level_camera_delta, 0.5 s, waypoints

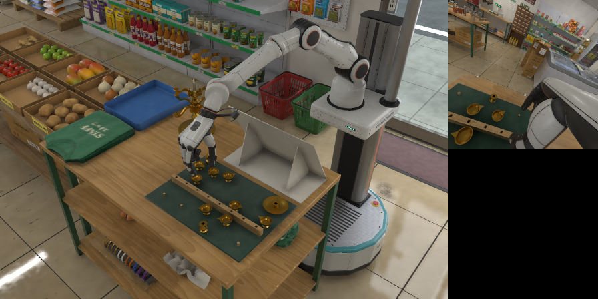R -99 1046 1257, 9 98 -15, -77 -2 -64, 42, tips 22 18 177, 21 102 178, 9 62 105, -14 57 94, -31 56 84. Base. Camera 2041, -1 61 79, 100 1 0

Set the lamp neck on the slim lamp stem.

R501542379491522496489t500509500i500499500m500500500r500500500l501500501 B500500500
